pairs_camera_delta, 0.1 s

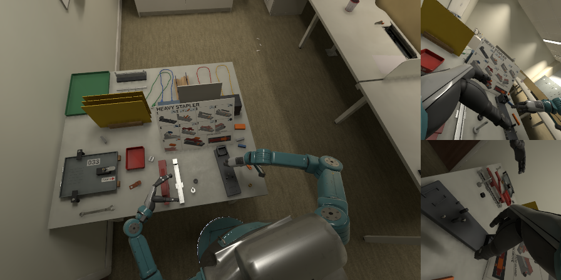R 117 121 1076, -10 9 99, -99 10 -11, 45, tips 15 4 126, 15 84 125, 6 44 74. L -169 216 900, 92 -23 32, 36 81 -46, 96, tips 15 12 123, 21 -106 124, 4 -106 125. Base. Camera 1966, 5 -42 -91

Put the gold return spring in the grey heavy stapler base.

R: position x=+25 y=+22 z=-11 rotation rx=-1.9 ry=+1.5 rz=+2.5 grip=-6 thumb thumb_x=+0 thumb_y=+2 thumb_z=-2 index index_x=+0 index_y=-12 index_z=+0 middle middle_x=+0 middle_y=+0 middle_z=+1 | L: position x=+0 y=+0 z=+0
